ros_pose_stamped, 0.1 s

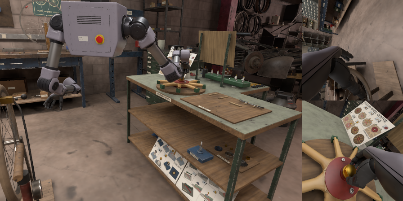R 568 -485 897, 0 0 -100, 100 -7 0, 32, tips 14 24 124, 23 71 125, 5 71 125, -12 42 59, -27 39 54. L 188 445 667, -52 1 -85, -22 -97 12, 96, tips 15 12 123, 26 -105 124, 5 -106 125, -16 -106 122, -40 -102 103. Base. Camera -1030 -449 1232, 93 13 -33, 15 -99 4
right_pose: {position: {x: 0.5682, y: -0.4849, z: 0.8965}, orientation: {x: 0.730, y: 0.683, z: -0.003, w: 0.000}}
right_gripper: {position: 0.0324}
right_thumb: {thumb_x: 0.0142, thumb_y: 0.0235, thumb_z: 0.1240}
right_index: {index_x: 0.0227, index_y: 0.0713, index_z: 0.1253}
right_middle: {middle_x: 0.0050, middle_y: 0.0706, middle_z: 0.1252}
right_ring: {ring_x: -0.0116, ring_y: 0.0416, ring_z: 0.0591}
right_little: {little_x: -0.0274, little_y: 0.0388, little_z: 0.0539}
left_pose: {position: {x: 0.1882, y: 0.4450, z: 0.6673}, orientation: {x: 0.954, y: -0.124, z: -0.271, w: 0.030}}
left_gripper: {position: 0.0960}
left_thumb: {thumb_x: 0.0150, thumb_y: 0.0120, thumb_z: 0.1231}
left_index: {index_x: 0.0259, index_y: -0.1054, index_z: 0.1244}
left_middle: {middle_x: 0.0050, middle_y: -0.1062, middle_z: 0.1253}
left_ring: {ring_x: -0.0161, ring_y: -0.1064, ring_z: 0.1217}
left_little: {little_x: -0.0397, little_y: -0.1020, little_z: 0.1032}
base: {forward: 0.0000, left: 0.0000, turn_left: 0.000}

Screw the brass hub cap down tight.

right_pose: {position: {x: 0.5681, y: -0.4829, z: 0.8955}, orientation: {x: 0.874, y: 0.486, z: -0.003, w: -0.001}}
right_gripper: {position: 0.0176}
right_thumb: {thumb_x: 0.0172, thumb_y: 0.0415, thumb_z: 0.1200}
right_index: {index_x: 0.0217, index_y: 0.0623, index_z: 0.1233}
right_middle: {middle_x: 0.0050, middle_y: 0.0596, middle_z: 0.1222}
right_ring: {ring_x: -0.0116, ring_y: 0.0426, ring_z: 0.0571}
right_little: {little_x: -0.0274, little_y: 0.0398, little_z: 0.0519}
left_pose: {position: {x: 0.1884, y: 0.4455, z: 0.6675}, orientation: {x: 0.954, y: -0.124, z: -0.271, w: 0.030}}
base: {forward: -0.0001, left: -0.0001, turn_left: 0.000}
